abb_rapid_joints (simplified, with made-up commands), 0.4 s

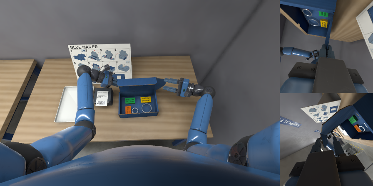R joints 24 2 96 79 -92 33, 504 -168 233, 40 90 -19, -47 2 -88, 42. L joints 8 18 81 56 -103 93, 541 98 186, -1 -82 -57, 100 -1 0, 8. Torso joints 819. Base. Head -2 61. Camera 95 -3 876, 48 -2 -88, -3 -100 0
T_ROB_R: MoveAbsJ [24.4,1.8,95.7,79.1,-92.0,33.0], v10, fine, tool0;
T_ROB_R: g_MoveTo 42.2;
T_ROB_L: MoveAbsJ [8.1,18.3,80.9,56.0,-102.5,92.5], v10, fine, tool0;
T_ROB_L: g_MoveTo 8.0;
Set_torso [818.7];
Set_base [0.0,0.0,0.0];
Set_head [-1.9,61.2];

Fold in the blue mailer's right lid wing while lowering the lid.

T_ROB_R: MoveAbsJ [25.3,9.6,94.8,62.2,-99.3,76.1], v200, fine, tool0;
T_ROB_R: g_MoveTo 59.7;
T_ROB_L: MoveAbsJ [8.0,18.1,81.2,56.0,-102.1,92.9], v10, fine, tool0;
T_ROB_L: g_MoveTo 0.4;
Set_base [0.0,0.1,0.0];
Set_head [-2.0,61.2];
